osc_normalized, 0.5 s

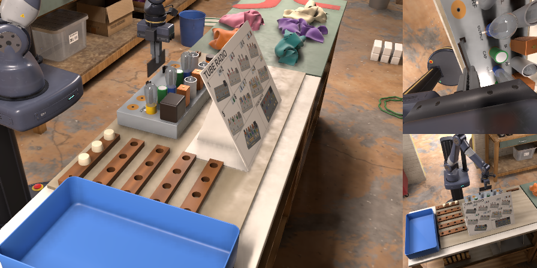R 354 314 147, 0 0 -100, 99 12 0, 3. Base. Camera 1073 -789 750, -36 74 -57, 89 46 4

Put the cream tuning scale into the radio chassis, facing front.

[0.003, 0.002, -0.102, 0.000, 0.000, 0.000, 1.00, 0.000, 0.000, 0.000]
